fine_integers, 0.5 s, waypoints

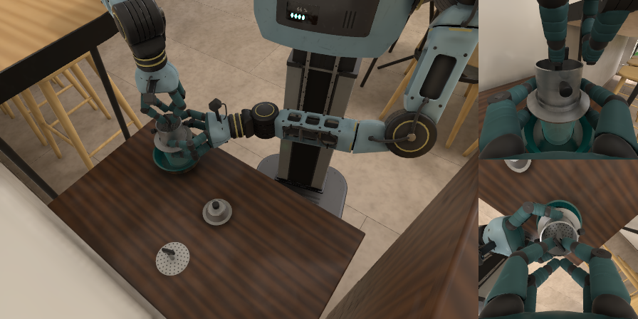R 340 -279 158, 0 0 -100, 40 -92 0, 6, tips 19 -10 131, 19 12 131, -19 10 130, -19 -4 130. L 355 -269 94, 48 -87 -7, -88 -48 0, 52, tips 19 34 131, 19 -34 131, -19 -38 131, -19 38 131. Base. Camera 748 77 654, -54 -25 -80, -36 93 -5
33958,-27857,15792,-30743,-6413,37,607,1854,-998,13076,1857,1230,13065,-1857,973,13018,-1857,-437,12999,35462,-26934,9443,16303,-9602,15235,5222,1861,3421,13056,1857,-3421,13085,-1857,-3809,13113,-1857,3831,13112,0,0,0

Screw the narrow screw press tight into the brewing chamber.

34741,-25599,15638,-27894,14378,49,0,1855,457,12400,1857,-1090,11985,-1857,-1120,11950,-1857,1298,11961,35439,-26926,9466,16301,-9601,15242,3758,1857,786,12368,1857,894,11285,-1857,905,11271,-1857,-863,11222,0,6,3
